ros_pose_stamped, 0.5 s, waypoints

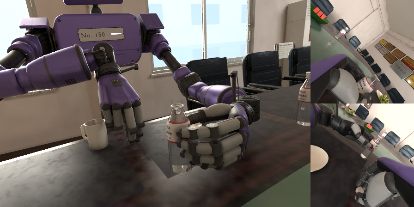R 722 -39 38, 0 0 -100, 100 5 0, 20, tips 26 56 217, 41 101 219, 11 105 219, -18 74 99, -39 73 90. L 972 38 130, -23 -97 0, -97 23 1, 53, tips 27 -42 217, 36 -121 219, 6 -121 219, -22 -121 213, -48 -120 191. Camera 1380 -196 334, -89 36 -26, 40 91 -9
right_pose: {position: {x: 0.7223, y: -0.0393, z: 0.0379}, orientation: {x: 0.689, y: 0.724, z: -0.002, w: 0.001}}
right_gripper: {position: 0.0204}
right_thumb: {thumb_x: 0.0263, thumb_y: 0.0563, thumb_z: 0.2174}
right_index: {index_x: 0.0414, index_y: 0.1010, index_z: 0.2191}
right_middle: {middle_x: 0.0106, middle_y: 0.1049, middle_z: 0.2191}
right_ring: {ring_x: -0.0177, ring_y: 0.0743, ring_z: 0.0986}
right_little: {little_x: -0.0386, little_y: 0.0730, little_z: 0.0895}
left_pose: {position: {x: 0.9724, y: 0.0380, z: 0.1301}, orientation: {x: 0.440, y: -0.554, z: 0.436, w: 0.556}}
left_gripper: {position: 0.0528}
left_thumb: {thumb_x: 0.0266, thumb_y: -0.0420, thumb_z: 0.2172}
left_index: {index_x: 0.0361, index_y: -0.1207, index_z: 0.2193}
left_middle: {middle_x: 0.0065, middle_y: -0.1212, middle_z: 0.2188}
left_ring: {ring_x: -0.0222, ring_y: -0.1210, ring_z: 0.2131}
left_little: {little_x: -0.0479, little_y: -0.1197, little_z: 0.1912}

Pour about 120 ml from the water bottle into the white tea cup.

right_pose: {position: {x: 0.7456, y: -0.1005, z: 0.1054}, orientation: {x: 0.533, y: 0.846, z: -0.001, w: 0.000}}
right_gripper: {position: 0.0054}
right_thumb: {thumb_x: 0.0285, thumb_y: 0.0853, thumb_z: 0.2083}
right_index: {index_x: 0.0384, index_y: 0.0877, index_z: 0.2141}
right_middle: {middle_x: 0.0097, middle_y: 0.0908, middle_z: 0.2131}
right_ring: {ring_x: -0.0181, ring_y: 0.0751, ring_z: 0.0983}
right_little: {little_x: -0.0375, little_y: 0.0721, little_z: 0.0901}
left_pose: {position: {x: 0.9518, y: 0.0303, z: 0.2341}, orientation: {x: 0.441, y: -0.553, z: 0.442, w: 0.553}}
left_gripper: {position: 0.0382}
left_thumb: {thumb_x: 0.0284, thumb_y: -0.0700, thumb_z: 0.2102}
left_index: {index_x: 0.0358, index_y: -0.1052, index_z: 0.2160}
left_middle: {middle_x: 0.0069, middle_y: -0.1137, middle_z: 0.2167}
left_ring: {ring_x: -0.0216, ring_y: -0.1178, ring_z: 0.2128}
left_little: {little_x: -0.0478, little_y: -0.1195, little_z: 0.1912}
